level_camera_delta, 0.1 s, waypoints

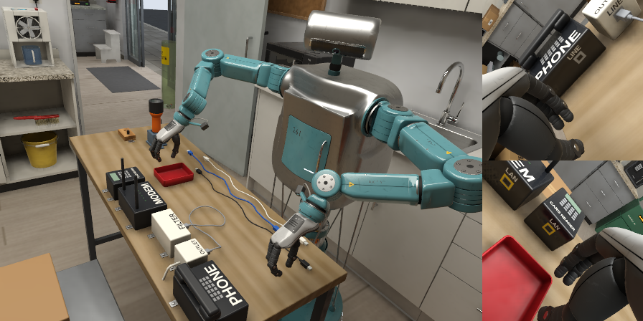R -215 594 1125, -6 99 9, -81 0 -58, 40, tips 15 19 124, 21 74 125, 4 74 126. L 161 594 619, 6 99 -8, 81 0 58, 24, tips 15 -27 124, 21 -66 126, 4 -66 125. Base. Camera 1520, 5 46 89, 99 -10 0

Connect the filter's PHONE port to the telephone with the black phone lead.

R503498501500499500501t500500500i500501500m500500500 L503499501500501500500t500500500i500500500m500500501 B410506500
